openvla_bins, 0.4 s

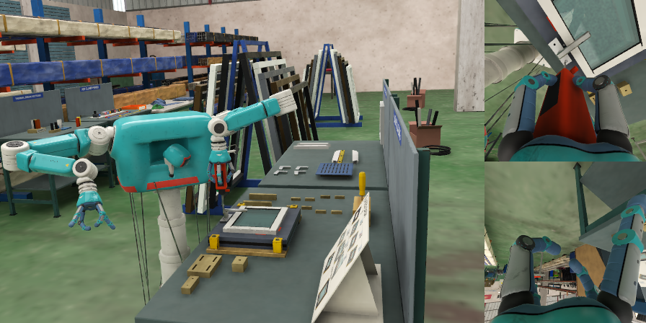R -500 225 1548, 23 91 -34, 84 -36 -40, 22, tips 0 -18 111, 96 0 109, 0 17 111, -90 0 114. L -83 74 1843, 6 97 23, 99 -4 -10, 35, tips 0 23 122, 24 0 122, 0 -25 122, -24 0 122. Base. Camera 712, -5 -97 -22

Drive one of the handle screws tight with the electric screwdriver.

128 128 128 128 128 128 43 128 128 128 128 128 128 128 128 128 128 128 128 129 135 126 128 128 128 41 128 128 128 128 128 128 128 128 128 128 128 128 128 128 128
